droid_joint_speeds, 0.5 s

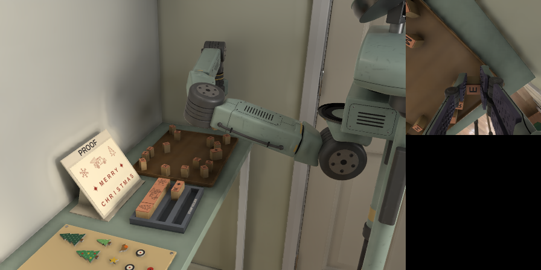R joints -16 104 81 91 76 98 -38, 686 -273 88, 0 -1 -100, -62 -78 0, 21. Torso joints 585. Base. Camera 170 936 633, 38 -82 -42, -91 -42 0

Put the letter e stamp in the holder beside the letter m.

[-0.54, 0.04, -0.12, 0.40, -0.14, -0.06, -0.86, 1.00, -0.003, 0.000, 0.000, 0.000]
